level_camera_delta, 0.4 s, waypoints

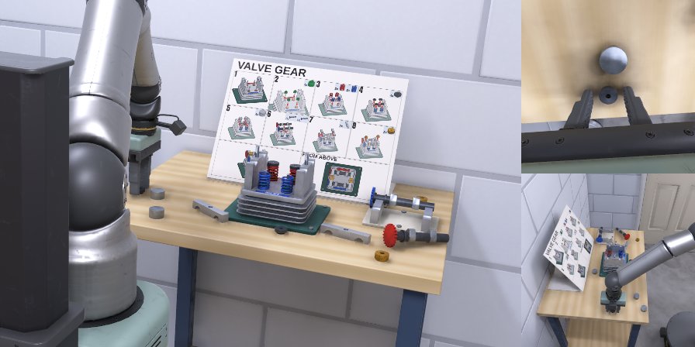R -221 529 1561, 0 100 0, -27 0 -96, 40. Camera 545, 2 29 96, 100 -8 0

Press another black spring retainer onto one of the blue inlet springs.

R500502500500500500460
